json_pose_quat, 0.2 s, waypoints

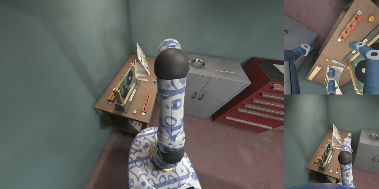R 524 -134 324, 9 -6 -99, 49 87 0, 93, tips 0 -55 146, 47 27 147, -47 27 147. Base. Camera 14 133 834, 61 -14 -78, -22 -97 0
{"arm": {"position": [0.524, -0.134, 0.324], "rotation": [0.051, 0.251, 0.967, -0.015], "gripper": 0.093, "thumb": [0.000, -0.055, 0.146], "index": [0.047, 0.027, 0.147], "middle": [-0.047, 0.027, 0.147]}, "base": [0.000, 0.000, 0.000]}

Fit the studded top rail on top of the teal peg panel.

{"arm": {"position": [0.524, -0.133, 0.325], "rotation": [0.048, 0.251, 0.967, -0.016], "gripper": 0.094, "index": [0.047, 0.028, 0.147], "middle": [-0.047, 0.028, 0.147]}, "base": [0.014, -0.027, 0.000]}
